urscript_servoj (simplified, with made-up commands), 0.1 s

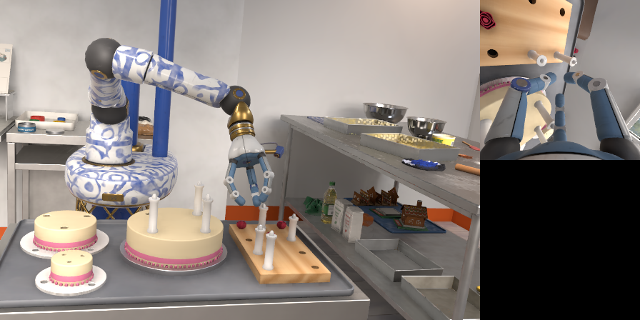R joints 2 61 77 98 79 -65 -66, 543 390 156, 57 20 -80, 82 -25 52, 29, tips 0 -16 147, 14 8 147, -31 18 146. Torso joints 575. Base. Camera 1620 207 480, -97 12 -21, 11 99 9
servoj([0.0371, 1.0730, 1.3353, 1.7156, 1.3757, -1.1357, -1.1542])
rq_move(203)
set_thumb([0.000, -0.016, 0.147])
set_index([0.014, 0.008, 0.147])
set_middle([-0.031, 0.018, 0.146])
set_torso([0.575])
set_base([0.000, 0.000, 0.0000])

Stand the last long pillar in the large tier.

servoj([-0.0635, 1.1314, 1.2782, 1.5502, 1.3579, -1.1326, -1.1818])
rq_move(204)
set_index([0.013, 0.008, 0.147])
set_base([0.000, 0.000, 0.0001])
